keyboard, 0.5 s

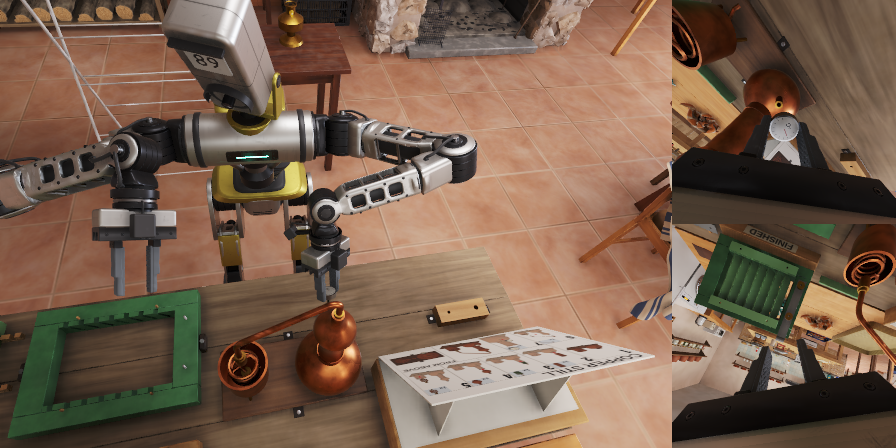R -270 577 269, 5 57 -82, 76 50 40, 36. L 46 796 377, 10 88 -47, 64 31 71, 36. Base. Camera 988, 7 81 58, 100 -8 0

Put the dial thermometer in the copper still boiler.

R> f1 L> a8 f15 s11 k1 x36
